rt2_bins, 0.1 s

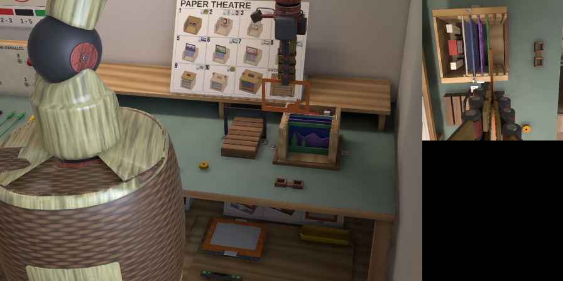R 461 -451 1048, 0 1 -100, -97 26 0, 2. Base. Camera -913 -274 1708, 85 2 -52, -1 -100 -5

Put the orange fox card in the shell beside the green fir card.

0 122 115 126 128 128 128 254 128 128 128
